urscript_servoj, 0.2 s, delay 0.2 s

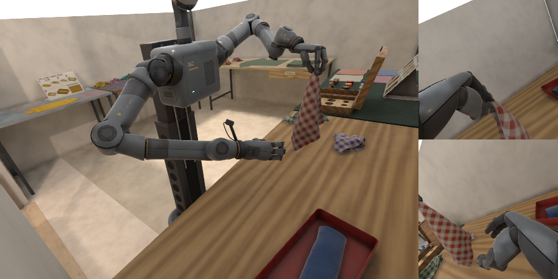R joints 7 64 -48 120 13 1 111, 483 -67 976, -2 94 -34, 100 2 1, 49, tips 17 14 123, 27 80 124, 6 80 124, -16 81 121. L joints -42 116 39 135 33 -27 93, 547 186 1183, 38 -24 -89, -90 14 -42, 0, tips 16 -39 124, 24 -51 125, 6 -51 125, -13 -48 121. Torso joints 705. Base. Camera 749 -716 1379, -58 66 -47, 78 61 -11
servoj([0.1282, 1.1167, -0.8299, 2.0991, 0.2236, 0.0177, 1.9346]) # right
rq_move(124) # right
set_thumb([0.017, 0.014, 0.123]) # right
set_index([0.027, 0.080, 0.124]) # right
set_middle([0.006, 0.080, 0.124]) # right
set_ring([-0.016, 0.081, 0.121]) # right
servoj([-0.7378, 2.0257, 0.6731, 2.3501, 0.5845, -0.4776, 1.6172]) # left
rq_move(255) # left
set_thumb([0.016, -0.039, 0.124]) # left
set_index([0.024, -0.051, 0.125]) # left
set_middle([0.006, -0.051, 0.125]) # left
set_ring([-0.013, -0.048, 0.121]) # left
set_torso([0.705])
set_base([0.000, 0.000, 0.0000])

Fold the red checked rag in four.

rq_move(123) # right
set_index([0.026, 0.080, 0.124]) # right
set_ring([-0.016, 0.080, 0.121]) # right
rq_move(254) # left
set_thumb([0.021, -0.066, 0.112]) # left
set_index([0.022, -0.034, 0.118]) # left
set_middle([0.006, -0.044, 0.121]) # left
